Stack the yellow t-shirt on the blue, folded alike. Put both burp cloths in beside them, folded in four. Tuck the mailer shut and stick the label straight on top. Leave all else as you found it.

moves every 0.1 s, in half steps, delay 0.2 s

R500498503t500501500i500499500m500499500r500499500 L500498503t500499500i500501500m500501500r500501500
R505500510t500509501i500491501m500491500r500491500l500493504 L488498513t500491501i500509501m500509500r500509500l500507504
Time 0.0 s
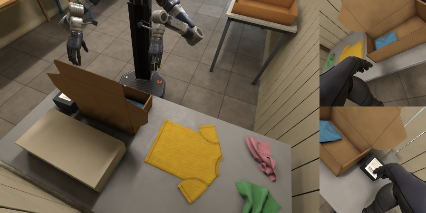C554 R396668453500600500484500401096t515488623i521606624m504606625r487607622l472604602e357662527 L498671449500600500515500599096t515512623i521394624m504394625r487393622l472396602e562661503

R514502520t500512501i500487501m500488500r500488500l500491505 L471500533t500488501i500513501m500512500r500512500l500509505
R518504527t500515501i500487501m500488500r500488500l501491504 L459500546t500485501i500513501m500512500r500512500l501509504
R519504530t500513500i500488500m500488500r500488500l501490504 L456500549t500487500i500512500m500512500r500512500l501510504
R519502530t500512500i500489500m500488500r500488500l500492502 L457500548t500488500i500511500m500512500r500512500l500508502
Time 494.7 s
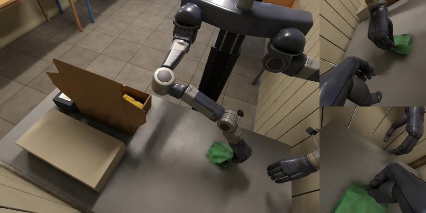C554 R598696321500600500579500439000t514544624i521550626m502549626r487547622l473549609e509631373 L631685300500600500599500514040t515481624i521426626m504426626r488425622l473423609e698620364

R495472503
R493472505499500501500
R493472507
R489474509
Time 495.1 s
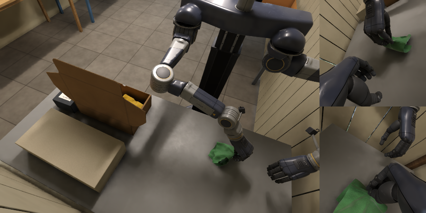C554 R597690322500600500579500439000t514544624i521550626m502549626r487547622l473549609e507627373 L631685300500600500599500514040t515481624i521426626m504426626r488425622l473423609e698620364

R486474509
R488474511
R489474509
R488474508
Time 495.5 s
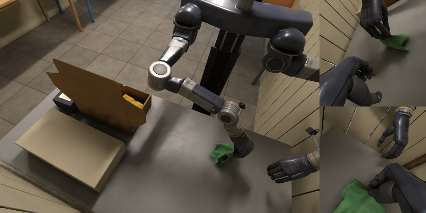C554 R594684323500600500579500439000t514544624i521550626m502549626r487547622l473549609e504624374 L631685300500600500599500514040t515481624i521426626m504426626r488425622l473423609e698620364

R488474511
R488474511e486484506
R486474509e486482506
R489476509e490488505
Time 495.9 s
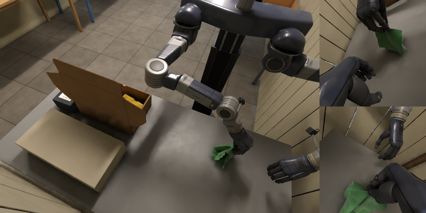C554 R592679325500600500579500439000t514544624i521550626m502549626r487547622l473549609e501621376 L631685300500600500599500514040t515481624i521426626m504426626r488425622l473423609e698620364

R492486506e495496503
R497494503e500500500
Re500502500
hold
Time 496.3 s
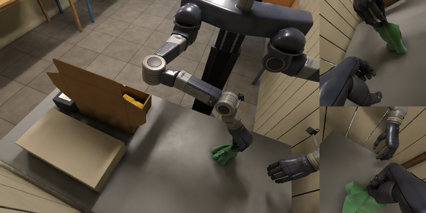C554 R590676325500600500579500439000t514544624i521550626m502549626r487547622l473549609e500619377 L631685300500600500599500514040t515481624i521426626m504426626r488425622l473423609e698620364

hold
hold
hold
hold
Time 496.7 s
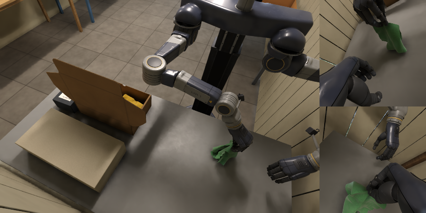C554 R590676325500600500579500439000t514544624i521550626m502549626r487547622l473549609e500619376 L631685300500600500599500514040t515481624i521426626m504426626r488425622l473423609e698620364

hold
hold
hold
hold
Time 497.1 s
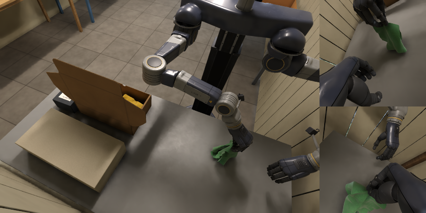C554 R590676325500600500579500439000t514544624i521550626m502549626r487547622l473549609e500619376 L631685300500600500599500514040t515481624i521426626m504426626r488425622l473423609e698620364

R481496507501498501500
R462494509501496501500
R455492508501494501500
R455492508503494503500e475494516
R455494508502496504500
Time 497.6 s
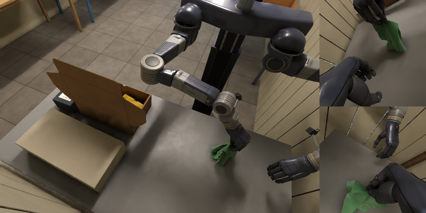C554 R584675326499600501581501441000t514544624i521550626m502549626r487547622l473549609e495620379 L631685300500600500599500514040t515481624i521426626m504426626r488425622l473423609e698620364

R456494507502496504500
R458492508503494503500
R459496509503494503500
R471510509502496504500
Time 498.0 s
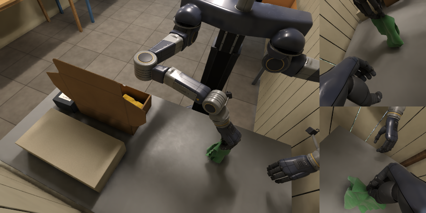C554 R574674328496600503583505444000t514544624i521550626m502549626r487547622l473549609e489619383 L631685300500600500599500514040t515481624i521426626m504426626r488425622l473423609e698620364

R484526509503496505500
R491532508503496505500e501506499
R495532506503496505500
R500530506505496507500
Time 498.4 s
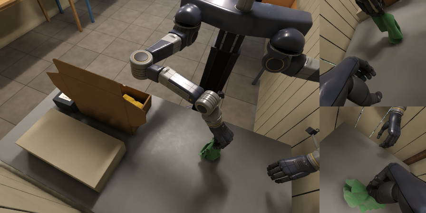C554 R570679329493600505584509447000t514544624i521550626m502549626r487547622l473549609e488621385 L631685300500600500599500514040t515481624i521426626m504426626r488425622l473423609e698621364

R507528504505496507500
R510528501503498508500
R511526499503498508500
R510524501505496507500
